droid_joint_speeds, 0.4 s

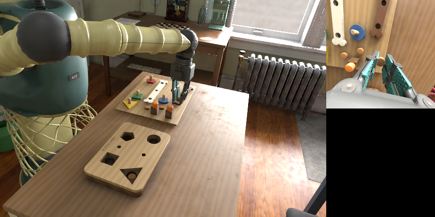R joints 115 14 74 98 113 78 -18, 671 143 91, 0 0 -100, 99 11 0, 20. Torso joints 424. Camera 1048 -631 597, -42 72 -55, 84 54 6

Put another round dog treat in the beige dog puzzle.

[0.09, 0.39, -0.04, 0.28, -0.01, 0.05, -0.11, 0.89, 0.000]
